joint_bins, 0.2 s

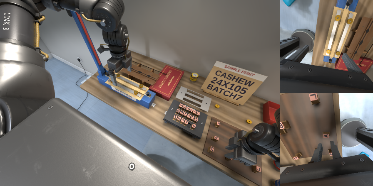R joints 94 37 -115 126 -69 -11 84, 402 -251 56, 0 0 -100, -100 -4 0, 27. L joints 123 48 -122 126 -72 14 73, 431 330 209, 0 0 -100, 100 -2 0, 110. Torso joints 762. Base. Camera 114 38 622, 52 31 -80, 51 -86 0

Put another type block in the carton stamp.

126 137 123 127 132 124 148 63 127 128 128 128 129 127 128 255 130 128 128 128
